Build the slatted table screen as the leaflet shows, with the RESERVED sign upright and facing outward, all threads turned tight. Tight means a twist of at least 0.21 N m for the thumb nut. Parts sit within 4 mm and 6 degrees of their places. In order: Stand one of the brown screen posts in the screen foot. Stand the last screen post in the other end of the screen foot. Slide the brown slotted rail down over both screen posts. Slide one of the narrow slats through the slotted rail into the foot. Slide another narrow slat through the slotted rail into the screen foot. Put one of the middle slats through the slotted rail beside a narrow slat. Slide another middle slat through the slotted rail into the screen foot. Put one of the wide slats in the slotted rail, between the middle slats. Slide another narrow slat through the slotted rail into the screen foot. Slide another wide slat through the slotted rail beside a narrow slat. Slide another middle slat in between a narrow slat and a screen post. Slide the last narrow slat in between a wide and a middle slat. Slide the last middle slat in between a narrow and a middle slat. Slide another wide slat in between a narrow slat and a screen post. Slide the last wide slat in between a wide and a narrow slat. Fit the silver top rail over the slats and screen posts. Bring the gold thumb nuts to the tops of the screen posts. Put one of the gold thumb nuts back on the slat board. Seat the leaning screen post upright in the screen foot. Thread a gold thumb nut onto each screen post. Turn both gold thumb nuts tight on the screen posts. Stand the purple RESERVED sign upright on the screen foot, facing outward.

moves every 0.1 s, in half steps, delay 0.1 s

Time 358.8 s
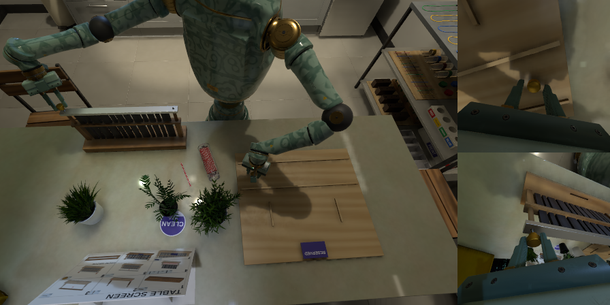C562 R329691400523591466583500556026e369649467 L526749355500600500410500543039e583651365

R502512501 L500506500
R502510501
L500500500
hold
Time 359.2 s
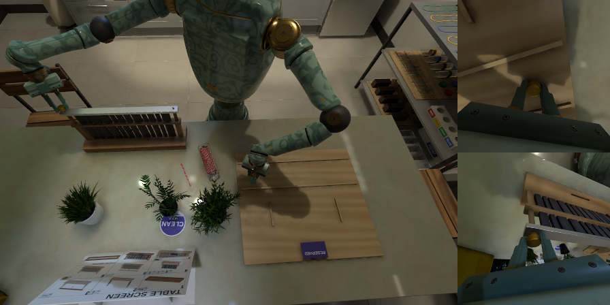C562 R329693400523591465583501556026e369649467 L526751356500600500410500543027e582652365

hold
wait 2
R500506500503508500500 L500488500
R500504500501520498500 L499474502
R500504503501536498500 L493454502
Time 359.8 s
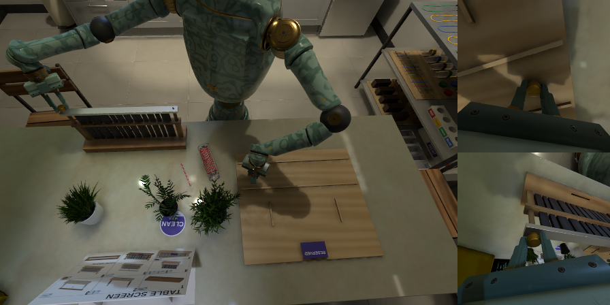C562 R329693399522591465584500554026e369650468 L526751356500600500410500543027e583651365

R500502503500552500500 L485436506
R502500501500560500500 L463430519500502500500
R502500501501564498500 L437430531500504500500
R500500500500564497500 L417434540500504500500
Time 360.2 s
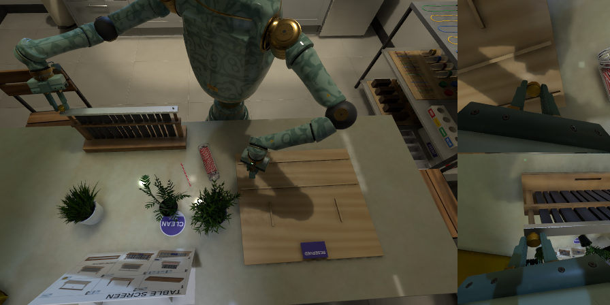C562 R329693400508591460598501522026e368655478 L522739357500600500410500544027e585647364

R500500500498564499500 L402436545501506498500
R499500502498564499500 L398438550501506498500
R502500501500564497500 L395438550500504500500e401494459
R502502501500564497500 L396438548499504502500e395486463
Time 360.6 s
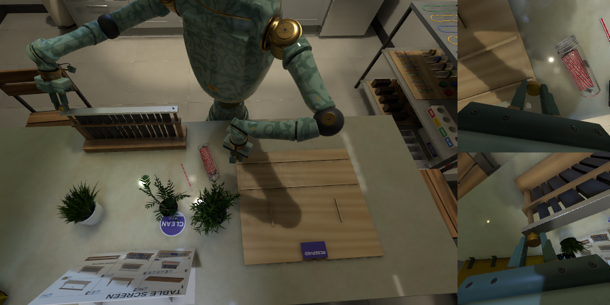C562 R329693400489591460597501474026e368657484 L503725367501600500412500547027e571648357

R500502500500564500500 L398438550502506501500e385480471
R500502500501564498500 L399438551502506501500e385476478
R502502501500564497500 L399438548500506500500e383472487
R502502501500566497500 L398438550500506500500
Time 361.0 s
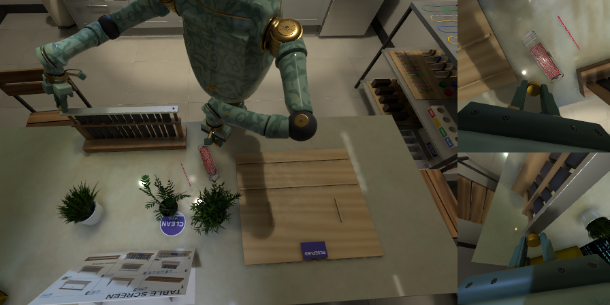C562 R328693400472591470574501433026e369657483 L481712378500600500414500550027e547644351

R500504500500566497500 L396436551502506501500
R500504500501564498500 L398438550502504501500
R502504501501564498500 L396436548500504503500
R502504501500564497500 L399438548499504502500
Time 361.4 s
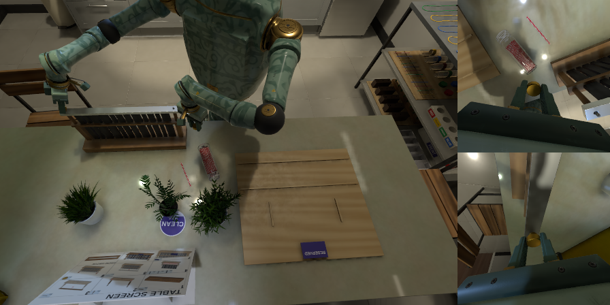C562 R328693400461591486534500406026e370657475 L460698388501600500416501554027e521635352

R502504501500564497500 L402440548502504501500e404466542
R502504501501566498500 L414456543e418480544
R502504501501564498500 L432478534e439492538
R503504500501554498500 L458496519
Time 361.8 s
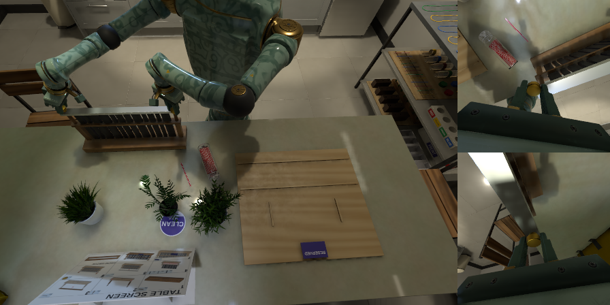C562 R328692400458591505487500401026e373656464 L439687399501600500417501556027e501628361

R502504501501542498500 L481508507499500502500
R502502501498526499500 L494510500
R503500500498512499500
R502498501
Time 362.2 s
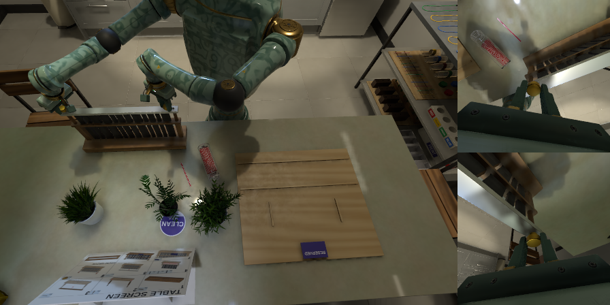C562 R328692400462591518457500410026e376654456 L433687401501600500417500556027e495628365

hold
R502496501
hold
hold
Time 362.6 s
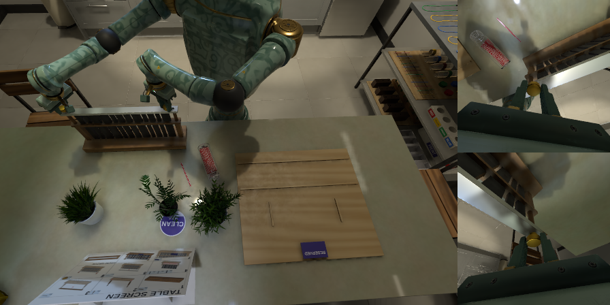C562 R328692400463591519456500410026e376654456 L433687401501600500417500556027e495628364

hold
hold
R506498500 L505500504
R512496502 L508500509
R525494505 L513500516
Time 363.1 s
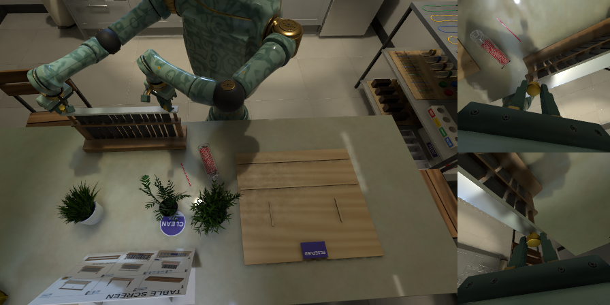C562 R329692400463591518456500410026e376654456 L434687402501600500417500556027e496628364

R535494506 L519502521
R542496506 L519502521
R543498508 L516502516
R535502506 L509504511
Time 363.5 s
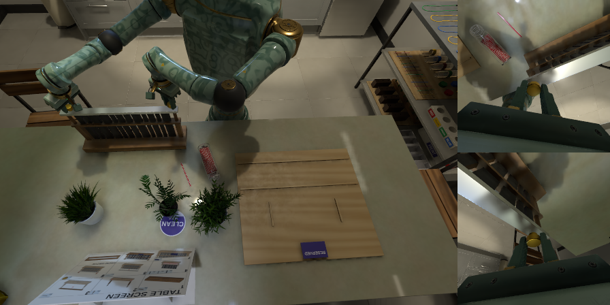C562 R336691401462591518456499410026e376657458 L437688406500600500417500556027e496628364

R520506504 L505508507
R510512501 L502512504
R504514501 L502514501499502502500
R502512501 L500512500
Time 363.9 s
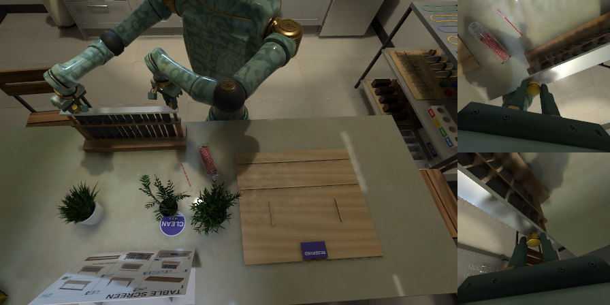C562 R340693401463591518456500410026e376659460 L438690407501600500417501556027e496628364

R500510500 L502508501
L502504501
R500508503501500498511
R499508502
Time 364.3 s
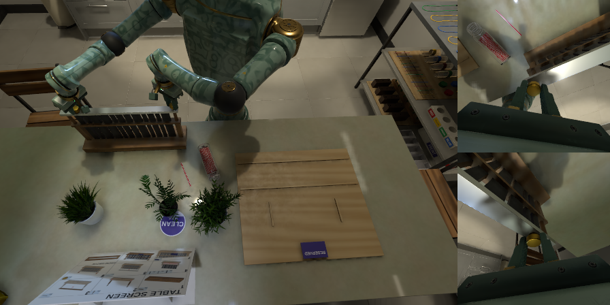C562 R340694401462591518456500410026e377660460 L438691407500600499418500557027e496630364

hold
hold
hold
R500502500498500499500
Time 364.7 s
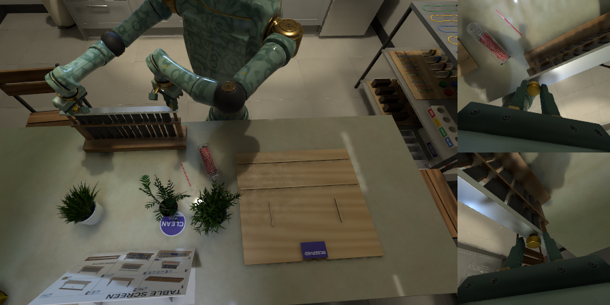C562 R340695401463591519456501410038e377660460 L438691407500600499418500557027e496630364

R500502500497500497500
R500500500493500489500
R502500501490500481500
R500500500486500473500
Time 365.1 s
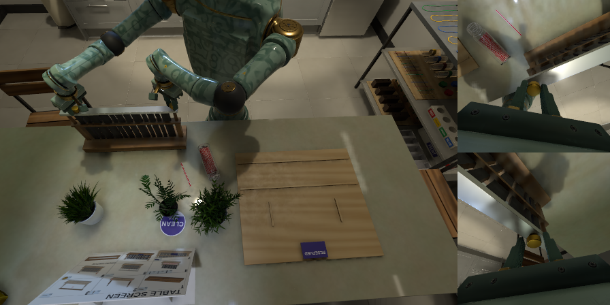C562 R340695401468593516456500410037e376659460 L438691407500600499418500557027e496630364

R500498500483500470500
R500496500483500470500
R502496501485500471500
R503496500488500477500
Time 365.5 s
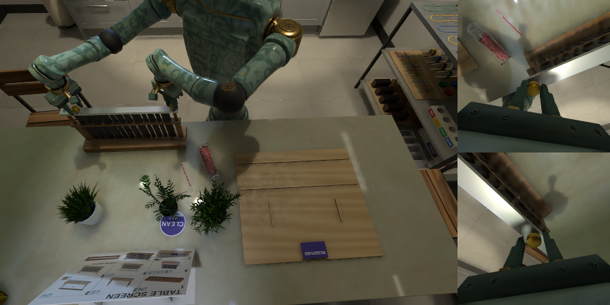C562 R340695401489599506455500410037e375658462 L438691407500600499418500557027e496629364

R501496498491500482500
R500498500
hold
hold
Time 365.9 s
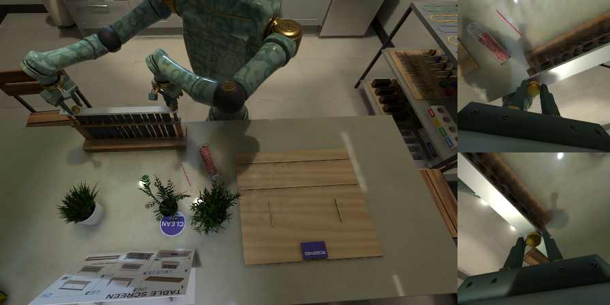C562 R340694401500600500455500410037e374657462 L438691407500600499418500557027e496629364

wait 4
R500500500
hold
hold
hold
R501500498
hold
R501498498
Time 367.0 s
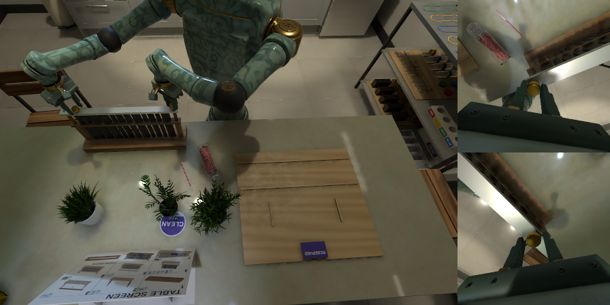C562 R340694401500600501455500411037e374657462 L438691407500600499418500557027e496629364

R501498498498500499463
hold
hold
hold
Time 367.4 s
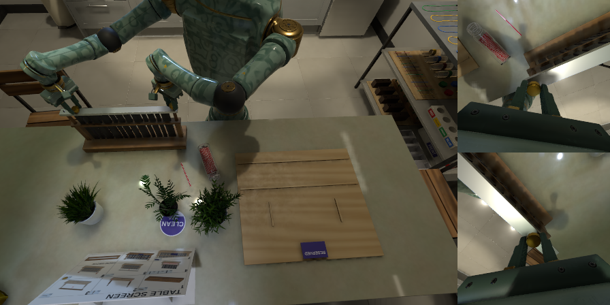C562 R341694401500600500455500410026e374657462 L438691407500600499418500557027e496629364

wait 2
R500498500
R502490501500498500500
R502482501500494500500
R499476502502478501500
R499476502502456501500
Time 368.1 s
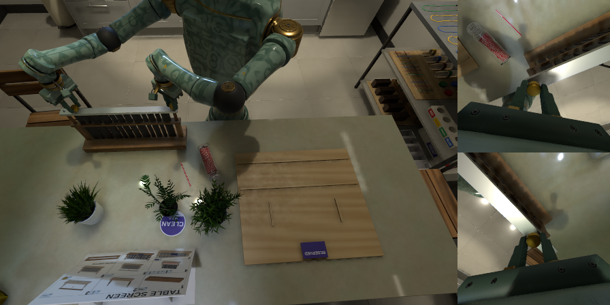C562 R341692401500600500459500409026e374656462 L438691407500600499418500557027e496629364

R496484502500432500500
R495494503500416500500
R496498505500408500500
R496498505500406503500
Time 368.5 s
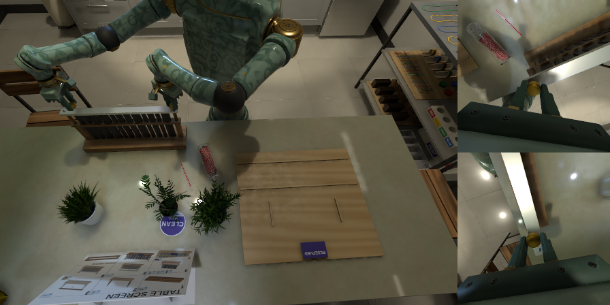C562 R340689402500600500510500401026e373655462 L438691407500600499418500557027e496629364

R495498503500404503500e497498503
R495500503500404500500
R495498503500402500500
R496498505499402502500
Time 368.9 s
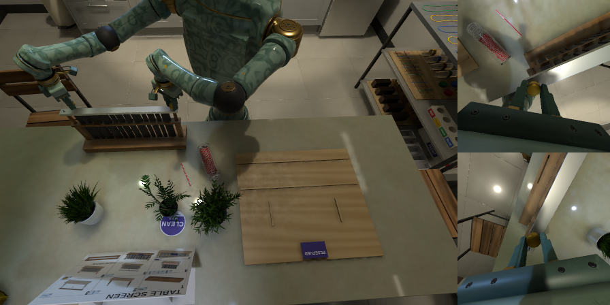C562 R338689402500600500573500431026e373655462 L438691407500600499418500557027e496630364

R496500505500404503500
R495500503500406503500e496494505
R495500503502404501500
R493498505500404500500
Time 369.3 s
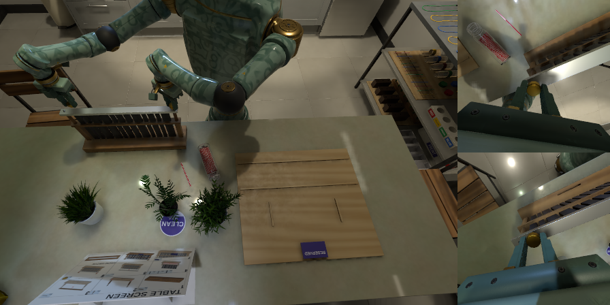C562 R337689403500600500600500496026e374655462 L438691407500600499418500557027e496629364

R496498505499402502500
R496498505500404503500
R495498503500404503500e497496503
R495498503500404500500
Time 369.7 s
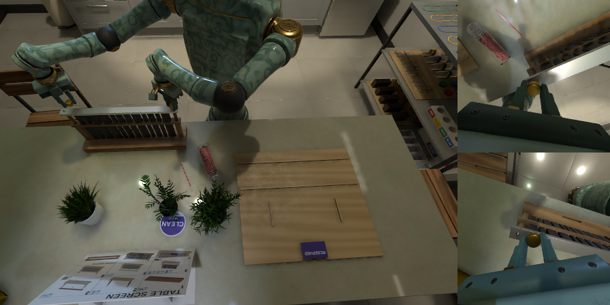C562 R336689404500600501578500562026e374655462 L438691407500600499418500557027e496629364

R495498503499404502500
R497500503499402502500
R496500505500402503500
R493498505500402503500e497496500
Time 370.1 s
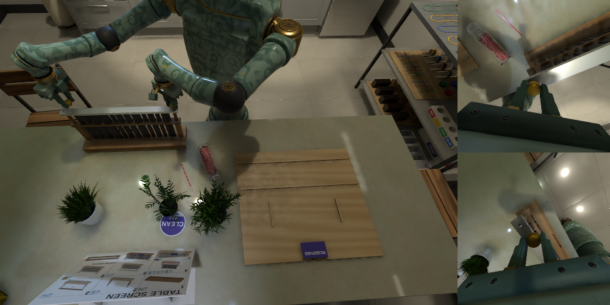C562 R335689405500600500518500598026e374655462 L438691407500600499418500557027e496629364

R495498503502404501500e496494502
R495498503500406500500
R495500503499416502500
R495500503499430502500
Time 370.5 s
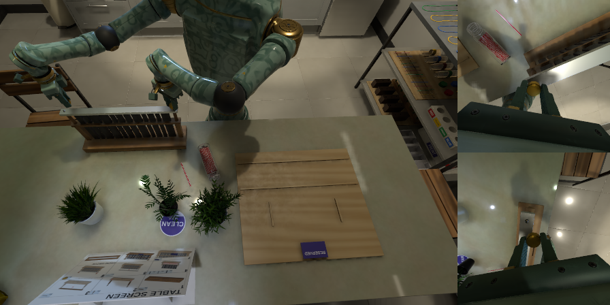C562 R334689405500600500451500587026e373655462 L438691407500600499418500557027e496630364

R497498503500456500500
R497498503500478500500
hold
hold
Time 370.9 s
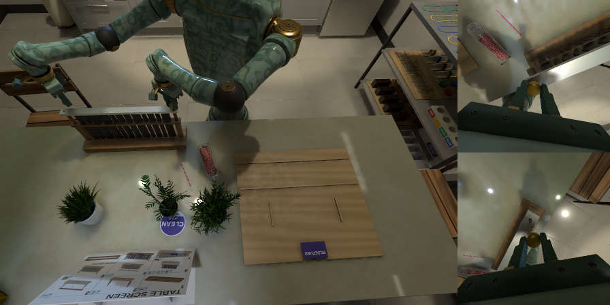C562 R333689406500600500428500569026e373655462 L438691407500600499418500557027e496629364

hold
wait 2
R498498496
R494500492
R489502485
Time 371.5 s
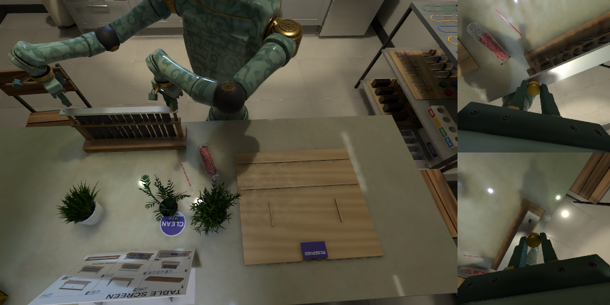C562 R333689405500600500428500569026e373655462 L438691407500600499418500557027e496630364

R484504481
R483502480
R484502481
R489504488
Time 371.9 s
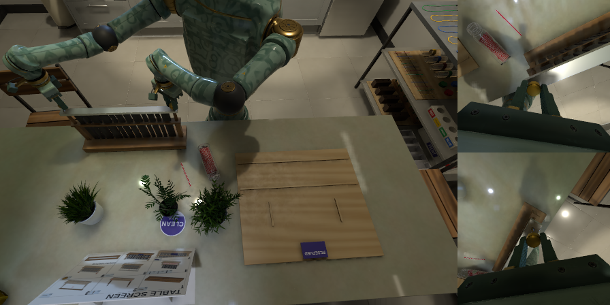C562 R330690402501600501428500569026e375651456 L438691407500600499418500557027e496629364

R494504495
R498510499
R501514498
R501514498
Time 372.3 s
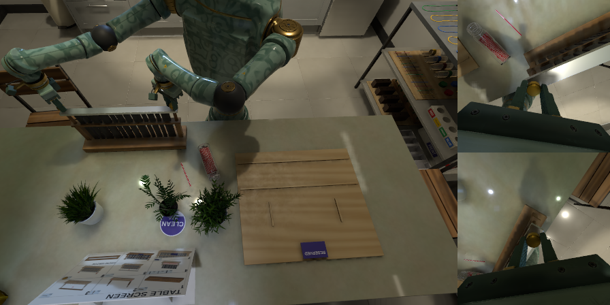C562 R328692401500600500428500569026e375649454 L438691407500600499418500557027e496629364

R500510500
hold
hold
hold
R500502500498546499500 L501502498501546498500e503522500
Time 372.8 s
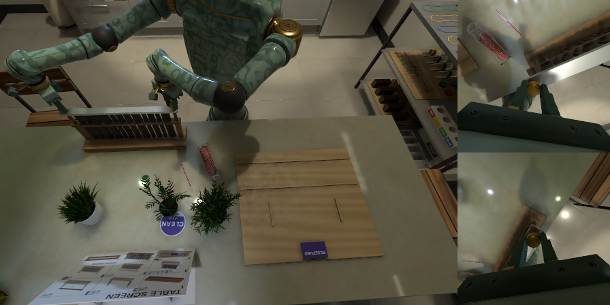C562 R328693400500600500428500569026e375649454 L438691407500600499418500557027e496630364

R503502500498592499500 L503502500501594498500
R503500500500612497500 L503502500500614500500e507544501
R503500500500616497500 L503502500500616500500
R502502501500614497500 L501502498498614499500e503542505
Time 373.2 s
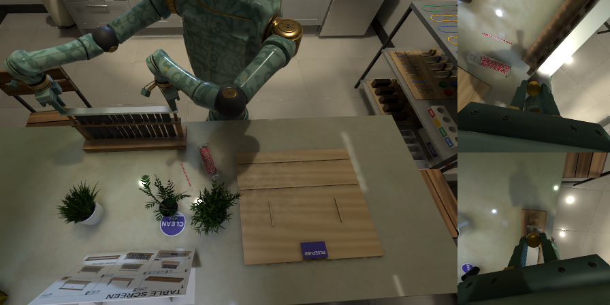C562 R329693400500600500474499596026e376650454 L438691407499600500459500591027e497636364

R502502501498612499500 L501502498498614499500
R502502501498612499500 L500502497498616499500e501540508
R500502500500614497500 L500502497498618499500
R501502498500614497500 L498502499497614500500e500540513
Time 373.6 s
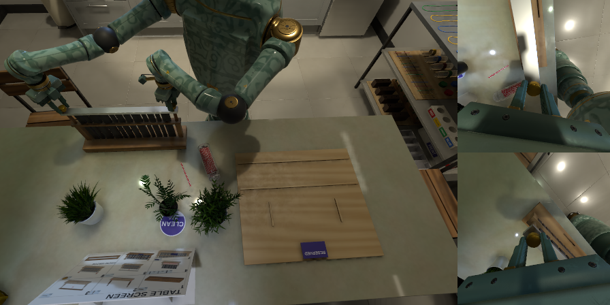C562 R329693401500600500555500584026e376651454 L438691406500600501541499591027e498644365

R503502500500614497500 L498502499497616500500
R503502500500614497500 L498502499498618499500e501542517
R502502501500612497500 L498502499500616500500
R502502501500614497500 L500502500500616500500e500542518
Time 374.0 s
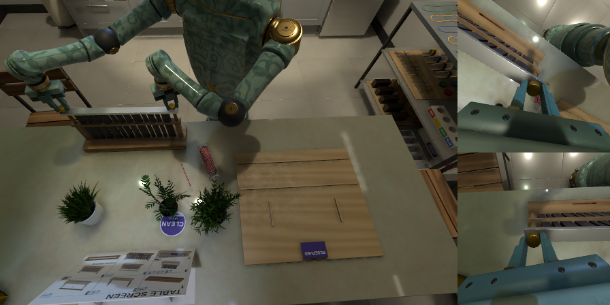C562 R329693400499600500599501516026e377651453 L438691406500600500596500529027e498652368

R503502500500614497500 L500502500500614500500e498526514
R503502500498616496500 L497502500498616499500e498512509
R504502501498612496500 L497502500498616499500e496504505
R506502500498612496500 L497502500498616499500e496500502
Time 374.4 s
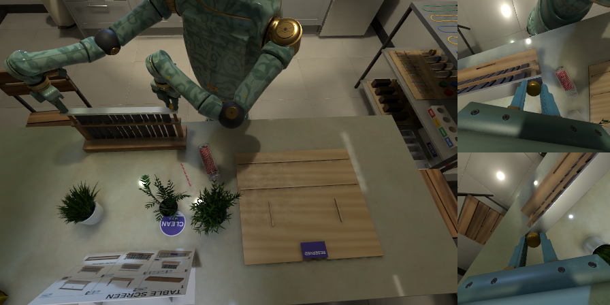C562 R328693400499600500577501436026e378651452 L438691406500600501585500448027e498657370

R505502497498614496500 L496502499497618500500e499500502
R505502497498614496500 L496502499499616502500e499500502
R507502498498612496500 L496502499499614502500e499500502
R507502498498614496500 L496502499499616502500e499506504
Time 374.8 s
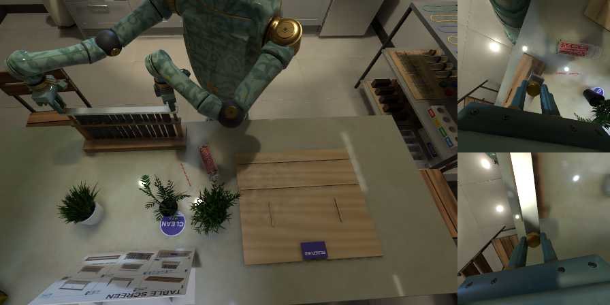C562 R328693401499600501504501400026e379652451 L438691407501600501517501401027e498657371

R507502495498614496500 L497502500499618502500e499508504
R507502495498612496500 L497502500499616502500e499504502
R505500497497606497500e514508486 L497502500500608500500
R504498498497568497500 L497498500500570500500
